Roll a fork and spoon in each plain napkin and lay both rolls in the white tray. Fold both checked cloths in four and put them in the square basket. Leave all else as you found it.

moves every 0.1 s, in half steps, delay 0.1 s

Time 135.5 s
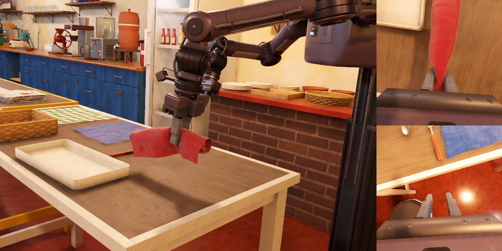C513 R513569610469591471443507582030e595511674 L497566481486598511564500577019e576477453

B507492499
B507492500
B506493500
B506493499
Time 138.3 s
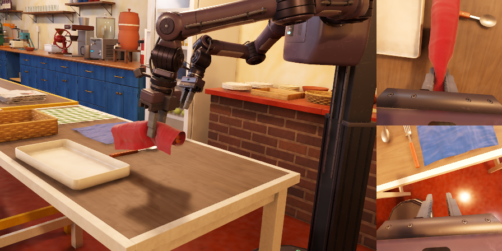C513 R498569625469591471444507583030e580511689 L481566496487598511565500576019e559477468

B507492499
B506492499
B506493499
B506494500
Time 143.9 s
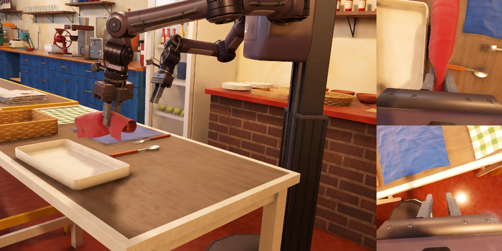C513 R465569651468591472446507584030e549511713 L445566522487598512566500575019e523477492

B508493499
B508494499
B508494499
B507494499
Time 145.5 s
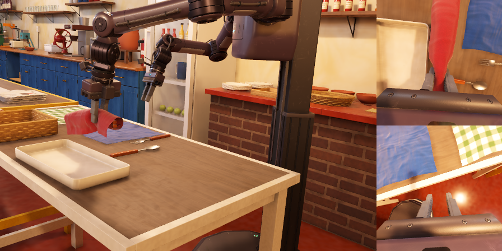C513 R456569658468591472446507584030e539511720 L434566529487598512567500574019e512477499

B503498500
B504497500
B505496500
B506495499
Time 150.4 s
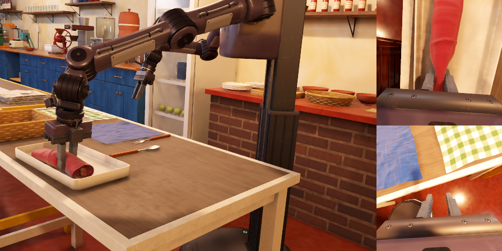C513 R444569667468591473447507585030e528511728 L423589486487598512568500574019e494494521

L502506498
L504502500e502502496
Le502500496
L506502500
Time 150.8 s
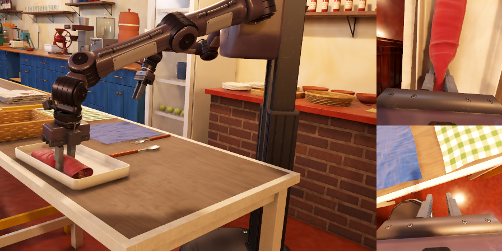C513 R444569667468591473447507585030e528511728 L422590485487598512568500574019e494495522

hold
hold
L506502502500500500510e500496496
L506500502500500500516e501492492
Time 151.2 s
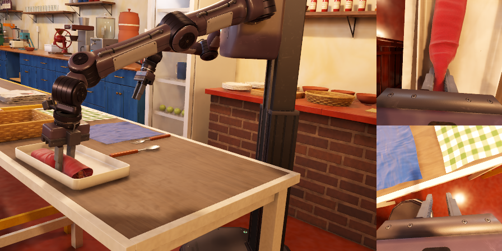C513 R444569667468591473447507585030e528511728 L422590485487598512568500574019e494495521

hold
hold
hold
hold
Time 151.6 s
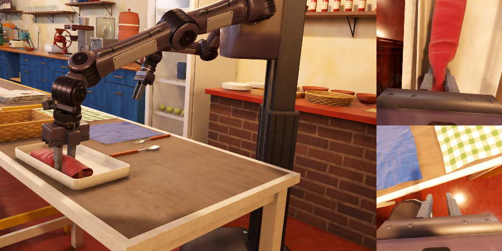C513 R444569667468591473447507585030e528511728 L422590485487598512568500574030e495494520

hold
L508496501500500500509
hold
L506496502
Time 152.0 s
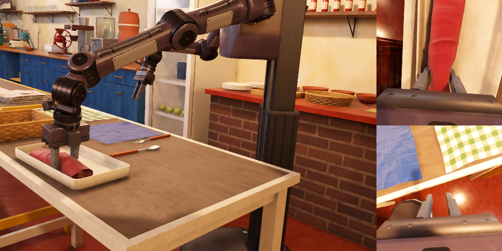C513 R444569667468591473447507585030e528511728 L422590485487598512568500574044e495494520

hold
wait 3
L506490502
L506482502
L508474503
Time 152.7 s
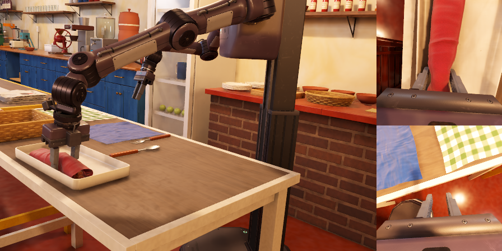C513 R444569667468591473447507585030e528511728 L422590485487598512568500574044e495493520

L510470503
L511464507
L515462511
L519456514
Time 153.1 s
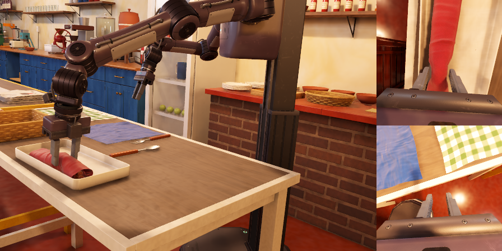C513 R444569667468591473447507585030e528511728 L422585485487598512568500574044e495485514

L521454518
L517460515
L513472513e511488489
L507486509
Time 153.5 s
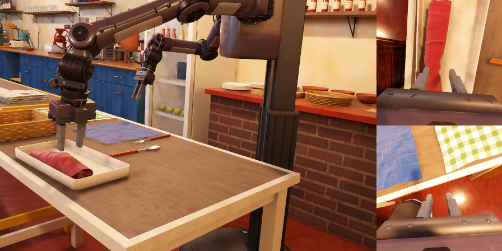C513 R444569667468591473447507585030e528511728 L426575488487598512568500574044e501475505

hold
hold
hold
hold
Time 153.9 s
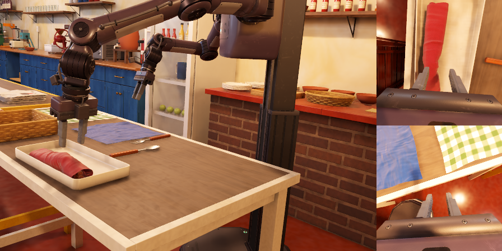C513 R444569667468591473447507585030e528511728 L426573489487598512568500574044e502475504

hold
L504496502
L506496504
hold
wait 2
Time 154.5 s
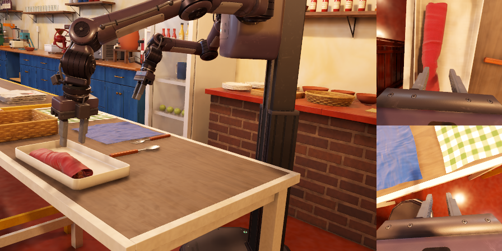C513 R444569667468591473447507585030e528511728 L427573490487598512568500574044e503474503

L509498509498492500500
L516498519498482498497
L524496530500474498500
L527496536498468496500
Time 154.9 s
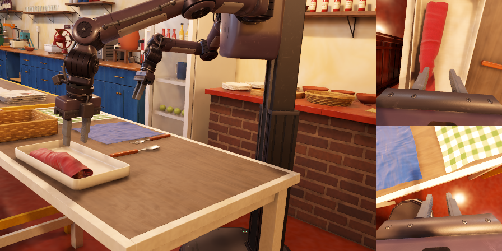C513 R444569667468591473447507585030e528511728 L428573492487599510561500580044e505473501

L529496540498464496497
L529496540498464496497
L531496539498466496500
L529496540500466496500
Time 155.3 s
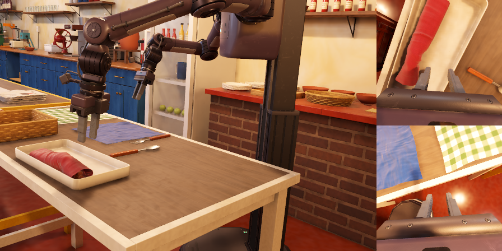C513 R444569667468591473447507585030e528511728 L434573500488599506540500592038e511473496

L529496540500464496500
L527498538498464496497
L529500538498466496500
L531502539500466496500
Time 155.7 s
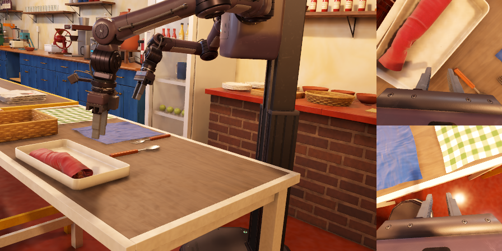C513 R444569667468591473447507585030e528511728 L440572509490599501511500599035e514474494

L531508539500464496500
L529512538500464496500e492506505
L531514539502464496500
L531516537502464496500
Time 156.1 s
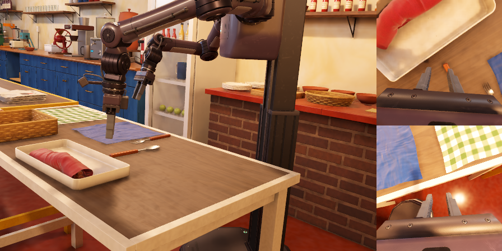C513 R444569667468591473447507585030e528511728 L446574517492600499487500599035e515475493

L531518537502464496500
L531518539502466496500
L531516539502466496500
L529516538502464496500
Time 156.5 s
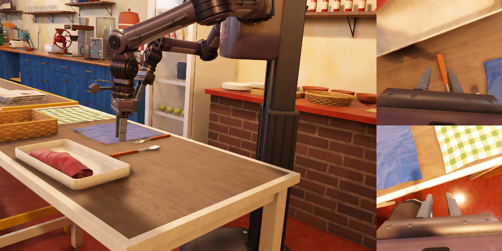C513 R444569667468591473447507585030e528512728 L453578526496600499458499591035e515478493

L531516539502464496500
L529516536502466496500
L524514530502474496500
L516508519500482498500
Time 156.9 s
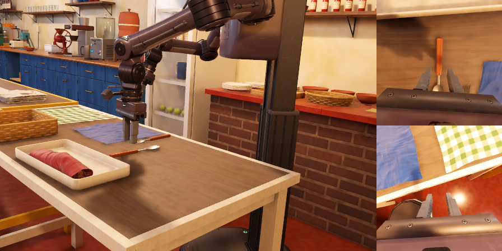C513 R444569667468591473447507585030e528512728 L459582534499600500436500577035e514481494

L509502509500490500500
L504500502
hold
hold
hold
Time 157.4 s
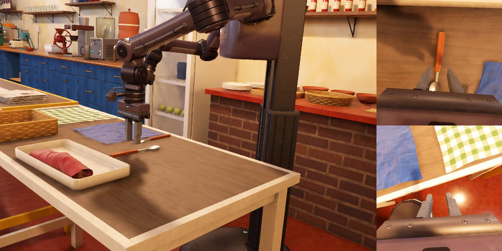C513 R444569667468591473447507585030e528512728 L461583536500600500431500572035e514483495

hold
L500500498
hold
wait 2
L502504500e492496505
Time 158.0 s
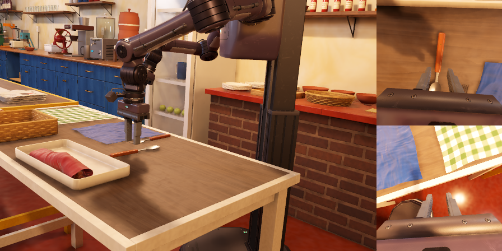C513 R444569667468591473447507585030e528512728 L460583536500600500431500572035e514483495

L504510502500502500500
L506516502
L508522503500502500500
L508524503
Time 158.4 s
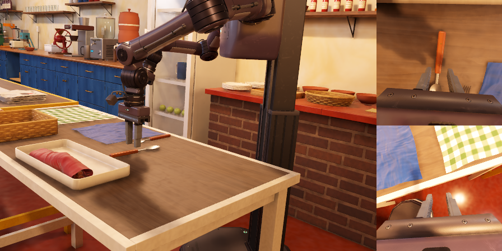C513 R444569667468591473447507585030e528511728 L461586536500600500432500573035e513483495

L508522501500502500500
L506516500
L504510500500502500500
L504506500
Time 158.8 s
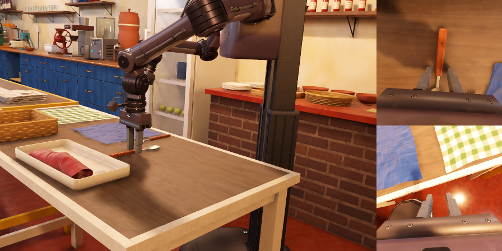C513 R444569667468591473447507585030e528511728 L462591536500600500433500574035e513485496

hold
hold
hold
L502498500500500502493
hold
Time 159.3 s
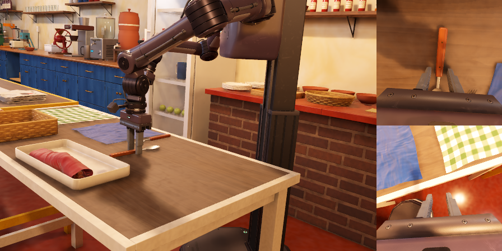C513 R444569667468591473447507585030e528511728 L462592536500600500433500574035e513485496

L502498500500500500500
hold
L500498500500500500493
hold
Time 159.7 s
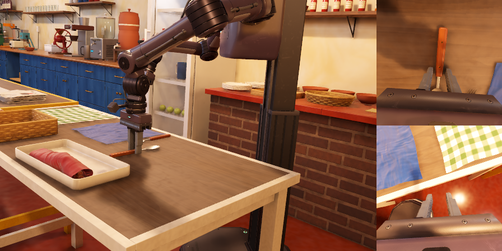C513 R444569667468591473447507585030e528511728 L462591536500600500433500574022e513485496

L502498500500500500493
hold
L502500500500500500494
hold
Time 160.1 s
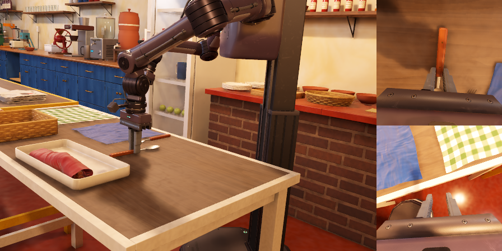C513 R444569667468591473447507585030e528511728 L462591536500600500433500574015e513485496

L502500500500500500494
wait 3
L502484500500504500500
L502466504500510500500
L502454506500516500500
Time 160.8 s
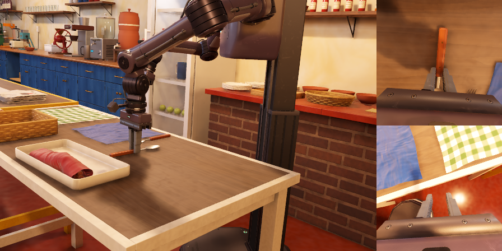C513 R444569667468591473447507585030e528511728 L462590536500600500434500575015e513485496

L501450510500520500500
L501458516500526500500
L498474522500532500500
L496488526500534500500e481492512
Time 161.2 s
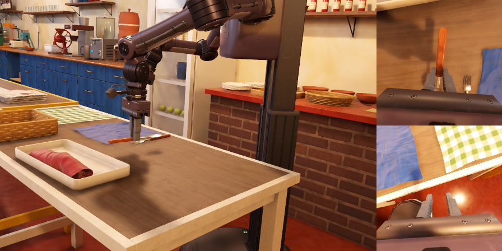C513 R444569667468591473447507585030e528511728 L462581539500600500447500584015e513481495

L496494528500534500500e477492516
L496496528500534500500e479492514
L498496528500536500500
L498496526500536500500
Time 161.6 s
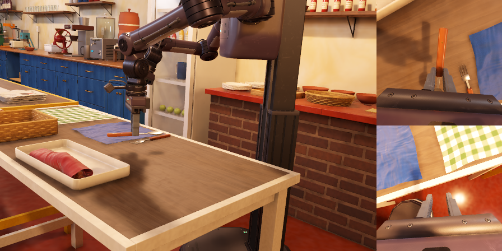C513 R444570667468591473447507585030e528511728 L461579545500600500471500596015e509479498

L498498528500534500500
L496498528500534500500
L496496528500534500500
L496496528500534500500
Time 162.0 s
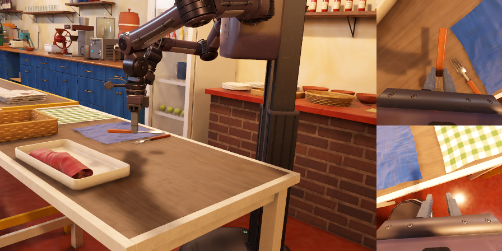C513 R444569667468591473447507585030e528511728 L460579550500600500494500600015e505479501

L496496526500536500500
L496496526500536502500
L496496526500534502500
L498496528500534500500e478494524
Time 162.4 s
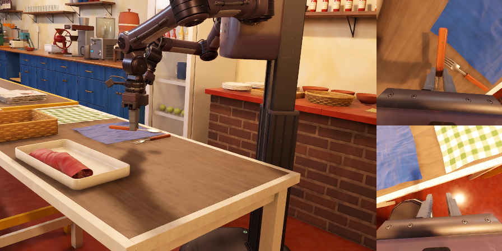C513 R444569667468591473447507585030e528511728 L459578556500600500521500598015e501479505

L498496528500534500500e478490524
L496496528500536500500
L496498526500536500500
L496496526502534500500
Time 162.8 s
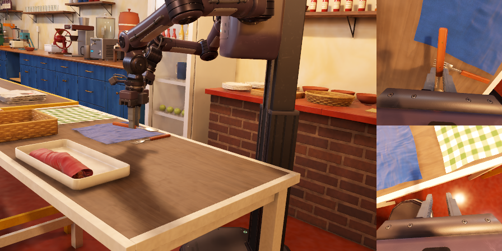C513 R444569667468591473447507585030e528511728 L457577563500600500550500587015e497477510

L498496526502534500500
L498498526500534500500
L496500526500534500500
L496502526500536500500
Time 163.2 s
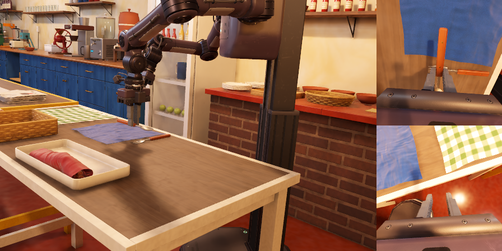C513 R444569667468591473447507585030e528511728 L456577569500600500569500573015e494477514

L496504524500536502500
L496504522500534502500e482492529
L496502522500534500500
L494502522500536500500
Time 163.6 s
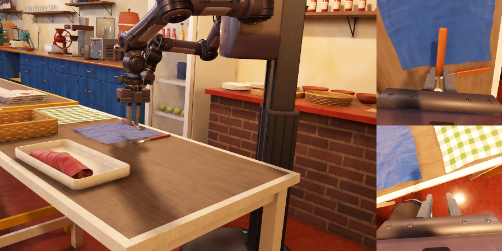C513 R444570667468591473447507585030e528511728 L455578575500600500587500549015e491476519

L496504524500536500500
L496504524500534500500
L496502522500534500500
L496502522500534500500
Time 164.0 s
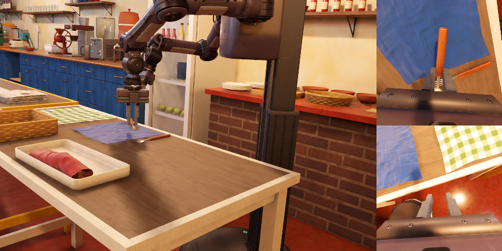C513 R444569668468591473447507585030e528512728 L453579581500600500597500523015e488475525

L496504524502534500500
L494504522502536502500
L494504522500536502500
L496502522500534500500
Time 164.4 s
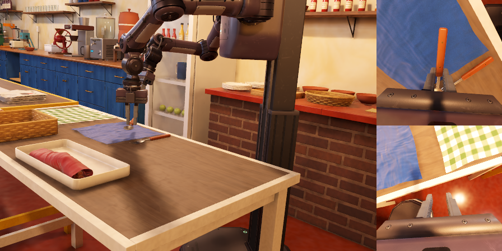C513 R444569668468591473447507585030e528512728 L452580586500600500600500496015e486475530

L496502524500534500500
L496504524500534500500e491492533
L496504522500534500500
L496502522500536500500
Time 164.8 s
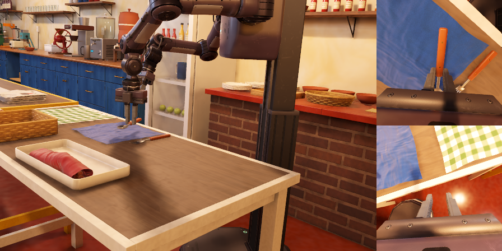C513 R444569668468591472447507585030e528511728 L451581591500600500595500470015e484474537

L496504522500536502500
L496504522500534502500
L496502522500534500500
L496504520500534500500
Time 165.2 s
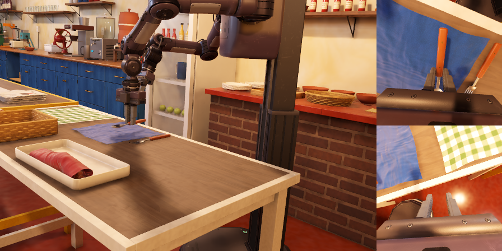C513 R444569668468591473447507585030e528511728 L449583597499600500584500445015e482473543

L497508518502530500500
L499514512502518500500
L502520504
L502522500
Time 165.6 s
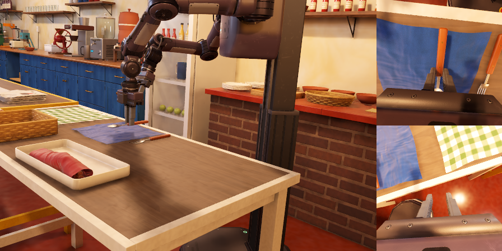C513 R444569668468591472447507585030e528511728 L448585601500600500570500429015e481473548

L502522498
L502518498
L504512498
L502506498
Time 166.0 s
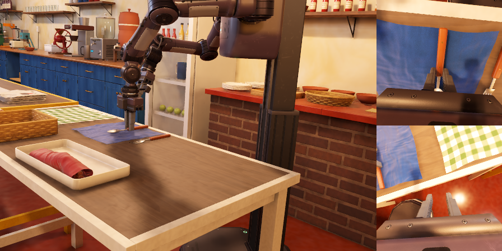C513 R444569667468591473447507585030e528511728 L448589601500600500570500429015e482477550

hold
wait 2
L502498498500500500517
hold
hold
